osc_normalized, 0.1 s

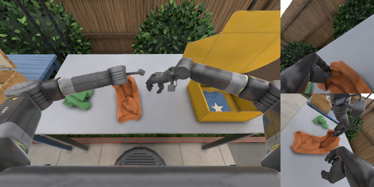R 451 -80 113, 0 0 -100, 42 91 0, 32, tips 15 24 124, 21 70 125, 4 70 125, -13 70 122, -27 72 109. L 521 98 130, 17 3 -99, -97 -18 -17, 0, tips 16 -38 125, 21 -52 126, 4 -52 126, -12 -47 122, -28 -49 109. Base. Head 0 54. Camera 74 0 630, 57 0 -82, 0 -100 0

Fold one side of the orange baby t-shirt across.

[0.000, 0.000, 0.000, 0.000, 0.000, 0.000, 0.34, 0.000, 0.000, 0.000, 0.000, 0.000, 0.000, 0.000, 0.000, 0.000, 0.000, 0.000, 0.000, 0.000, 0.000, 0.000, -0.061, -0.008, 0.008, 0.004, -0.030, 0.000, 1.00, 0.000, 0.000, 0.000, 0.000, 0.000, 0.000, 0.000, 0.000, 0.000, 0.000, 0.000, 0.000, 0.000, 0.000, 0.000, 0.000, 0.000, 0.000, 0.000, 0.000]
